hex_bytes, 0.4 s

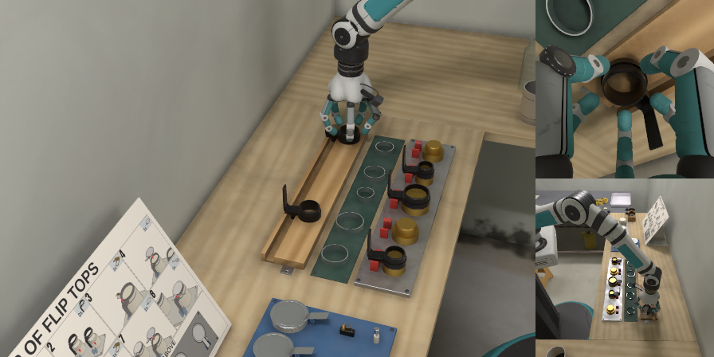R 156 979 1511, 0 100 0, -93 0 36, 60, tips 0 -38 146, 36 -12 147, 22 31 147, -22 31 147, -36 -12 147. Camera 1834, -2 60 80, 100 4 0

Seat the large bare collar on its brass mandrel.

7FC7FF85C800800800A5C8008218007D28148017E87DB80182E7D0801834813801
